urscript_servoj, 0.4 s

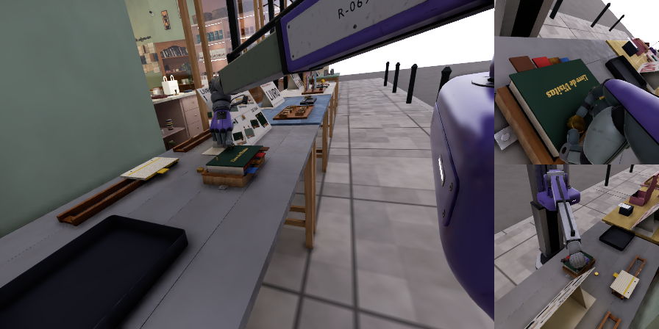R joints 25 80 302 19 -112 -148, 672 -245 862, 0 0 -100, -57 82 0, 4, tips 19 30 104, 19 65 106, 7 32 69, -8 29 64, -17 31 56. Torso joints 700. Base. Camera 176 306 1107, 57 -73 -39, -81 -57 -12
servoj([0.4412, 1.3936, 0.302, 0.3332, -1.9531, -2.5838])
rq_move(245)
set_thumb([0.019, 0.030, 0.104])
set_index([0.019, 0.065, 0.106])
set_middle([0.007, 0.032, 0.069])
set_ring([-0.008, 0.029, 0.064])
set_little([-0.017, 0.031, 0.056])
set_torso([0.700])
set_base([0.000, 0.000, 0.0000])

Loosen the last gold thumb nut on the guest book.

servoj([0.4867, 1.3905, 0.282, 0.4859, -1.8227, -2.2777])
rq_move(235)
set_thumb([0.018, 0.026, 0.104])
set_index([0.017, 0.067, 0.106])
set_little([-0.016, 0.031, 0.057])
